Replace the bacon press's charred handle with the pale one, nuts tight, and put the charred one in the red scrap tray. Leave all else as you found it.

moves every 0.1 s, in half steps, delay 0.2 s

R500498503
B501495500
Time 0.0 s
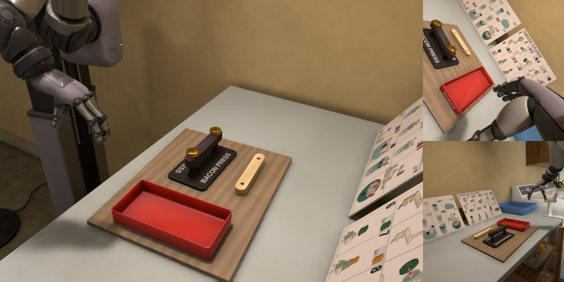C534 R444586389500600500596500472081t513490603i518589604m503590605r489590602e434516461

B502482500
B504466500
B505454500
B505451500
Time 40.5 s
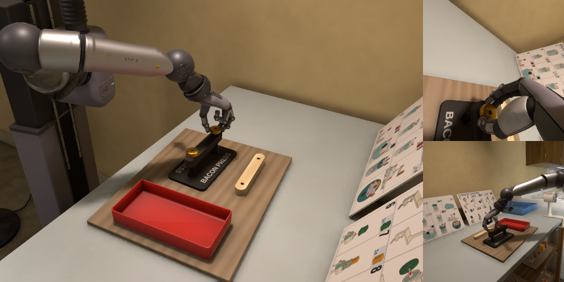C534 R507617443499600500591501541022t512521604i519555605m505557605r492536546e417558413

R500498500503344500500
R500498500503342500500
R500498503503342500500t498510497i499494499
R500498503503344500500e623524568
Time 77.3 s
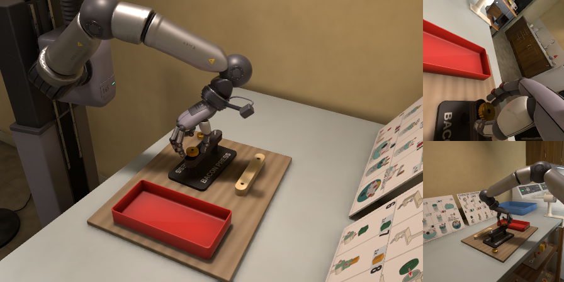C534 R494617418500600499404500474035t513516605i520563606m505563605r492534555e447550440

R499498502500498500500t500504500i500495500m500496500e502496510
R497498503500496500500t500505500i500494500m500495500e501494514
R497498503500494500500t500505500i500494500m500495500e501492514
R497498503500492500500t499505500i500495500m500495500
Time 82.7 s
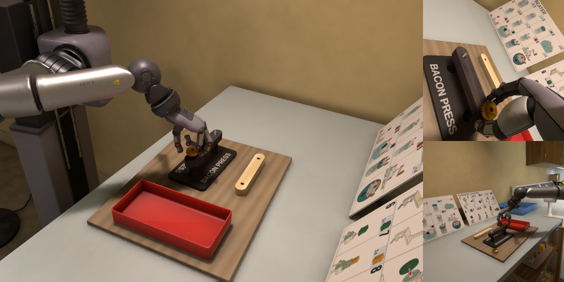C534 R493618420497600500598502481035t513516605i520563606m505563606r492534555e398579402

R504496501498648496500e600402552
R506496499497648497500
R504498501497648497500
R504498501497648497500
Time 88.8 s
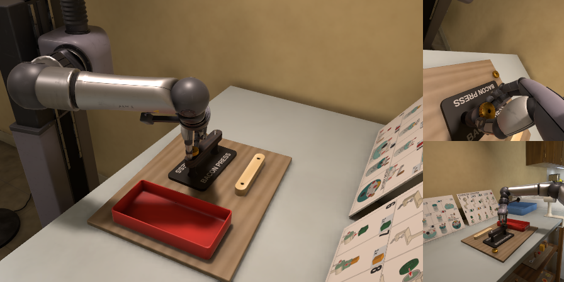C534 R493617419499600499523502597028t514519604i520558605m506560605r491536546e420573406

R501496508503646497500m500501500e408540486
R501496508504646495500m500499500
R504496508502646494500m500499500e457536493
R505496507501646496500i500501500r500499504e484514497
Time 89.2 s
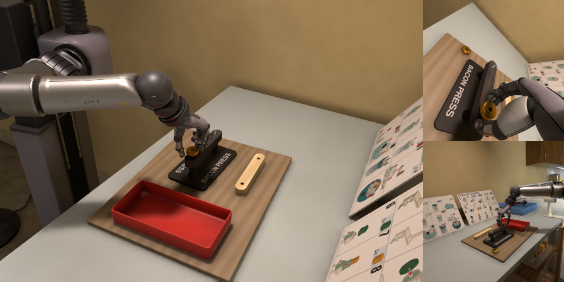C534 R493617419498600498584503554033t514516604i519561605m506563605r491536546e403577403

R506496505499648494500
R506494502499648494500
R506494499497650495500
R506494499498650496500
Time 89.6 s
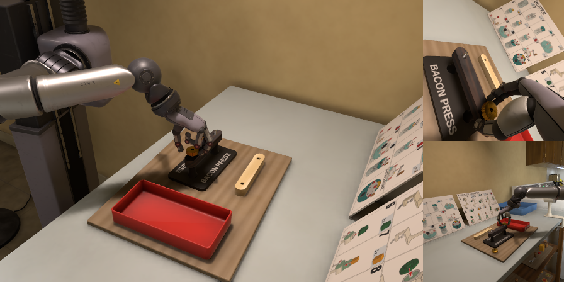C534 R493618420498600500598502481033t514516604i519562605m506562605r491535550e399580402

R504496501498648496500e601404550
R504498501498648496500
R504498501497648497500t499500500m500501500r501499502
R503498500497648497500r501499504
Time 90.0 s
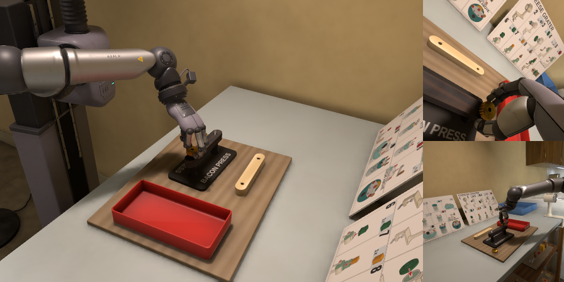C534 R493617419499600501556501417033t514516604i519562605m506562605r491535550e409566407

R502498501496648499500e608452576
R500498503497646500500r500500503e601450591
R500498503497646500500e597448606
R500496503497646500500e592456615
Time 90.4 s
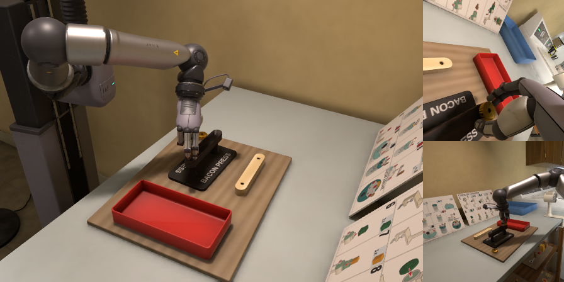C534 R494617419499600501481500402034t513516604i519562605m506563605r492534554e426557417

R499494502497646497500e586472613
R499494502497640497500e577490598
R502494501497602497500
R503494503498560496500
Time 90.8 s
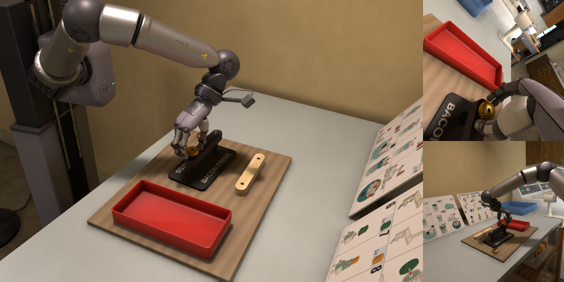C534 R493618419498600500418499443034t513516604i519562605m506563605r492534555e441550433

hold
hold
R497498503500502500500
R499498504
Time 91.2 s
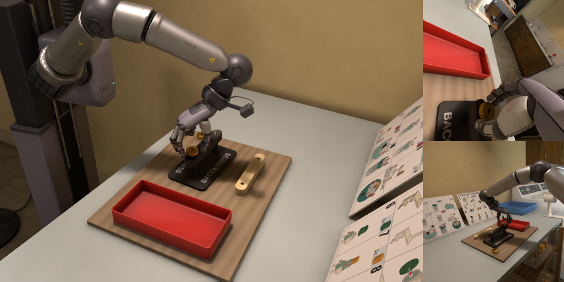C534 R494617419500600499403500475034t513516604i519562605m506563605r492534555e448550441

hold
Rt500504500i501496500m500496500
R499498502500498500500t500505500m500495500e502498510
R499498502500496500500t500505500i500495500e503494515
R499498502500494500500t500504500i500495500m500495500
R497498503500492500500t500501500i499500500m500499500
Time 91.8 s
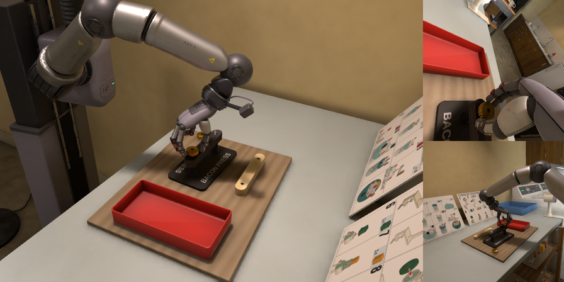C534 R494617419500600500403500475028t513519604i520559605m506560605r492534555e448550441

R497498503500484500500t500505498i500499499m500498499
R499498502500468500500t500511497i499496499m500496498r500500497
R500498503500432500500t500513497i499495499m500495498
R500496503500396500500e452458507
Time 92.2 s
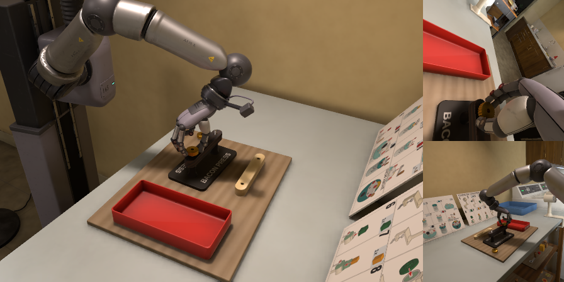C534 R493617419500600500404500471025t513520605i520558605m506558605r492534555e448549443

R499496504500366500500i500494498m500495498r500500498
R499496504500352500500r500500498e413450485
R499496504500346500500i500495499r500500498
R499496504500344500500e389466455
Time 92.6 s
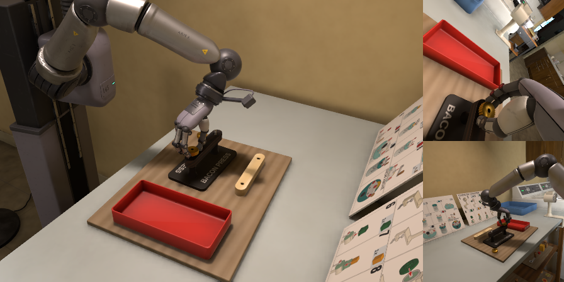C534 R494617419500600500426500433023t513522604i520557605m506557605r492534552e442543445

R499496504500342500500r500500498
R501498506499346502500e379500426
R501498506497362500500
R501498506498380499500t500512497m499495499r500501498
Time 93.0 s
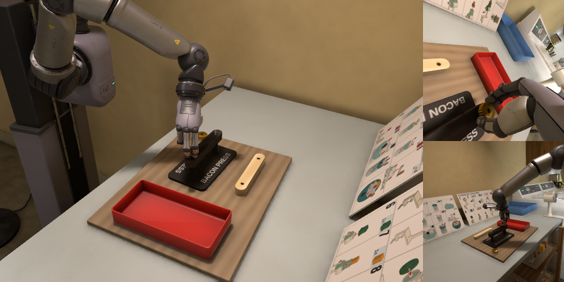C534 R494617419500600500498500400023t513521604i520556605m506557604r492534550e427537439

R499498504500396500500e411554410
R499498504500398500500e410604376
R499498504500394500500e413650360
R499498504500386500500r500501500e425682368
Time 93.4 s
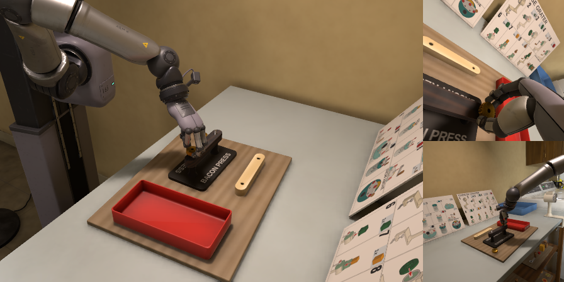C534 R494617419500600500562500421022t513522604i520557605m505557605r492535548e411540428

R499498504500374500500e446692393
R500498503500364500500e472672425
R499498502500358500500e496622455
R498498499501354498500
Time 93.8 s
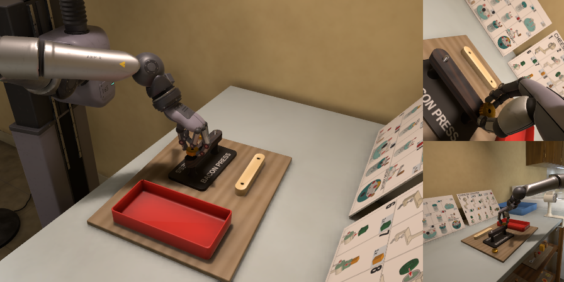C534 R493617420499600500595501468022t512523604i520556605m504558605r492536547e399564408

R498498499501350498500
R498498499503346497500
R500498500503342497500
R502498501503342497500
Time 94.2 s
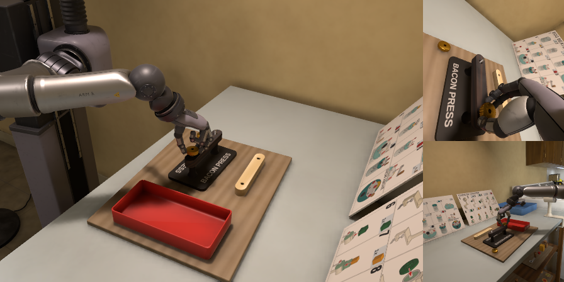C534 R493617419498600499591503542022t512522604i520556605m504558605r492536547e400578403

R502496504503342497500
R502496504504344498500i499495499m501493498e633488537
R502496507504378498500
R501494506
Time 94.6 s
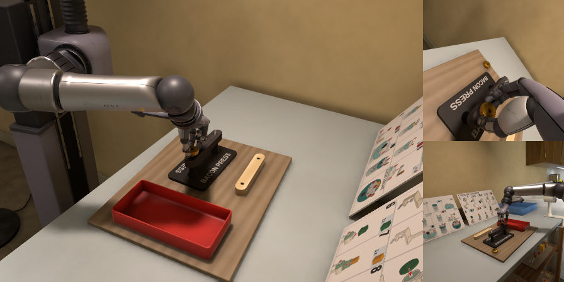C534 R493617419499600498532502595022t512523604i520556605m504558605r492536547e416573405

R501494506503464500500
hold
hold
R499496504
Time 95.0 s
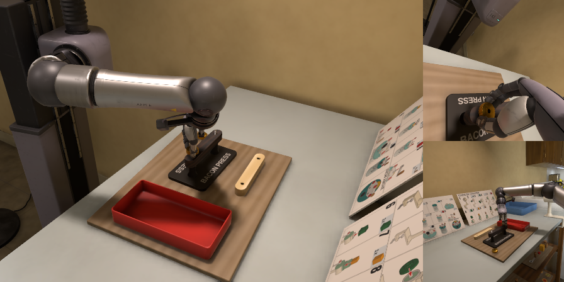C534 R493617419500600500480500598022t513522604i520556605m505557605r492536547e429573409

hold
hold
R499480504
R502468501498506499500
R519464490498522499500
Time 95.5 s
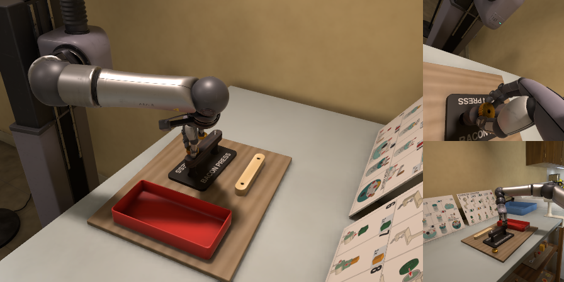C534 R493616419499600500478499597022t513521604i520555605m505557605r492536547e430573409

R539474472498542499500
R561504452498556499500
R575534440498564499500
R573566443498568499500
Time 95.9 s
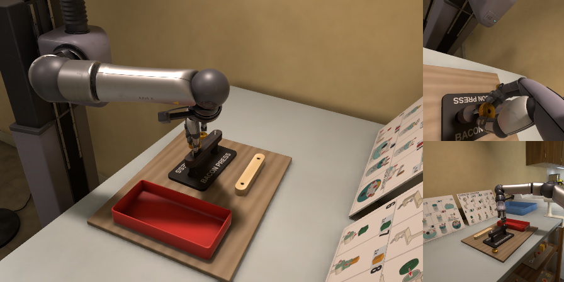C534 R495612418500600500486500599022t513522604i520555605m505557605r492536547e430572410

R561586454498568499500
R541592469500570500500
R522584482500566500500
R509566492500548500500
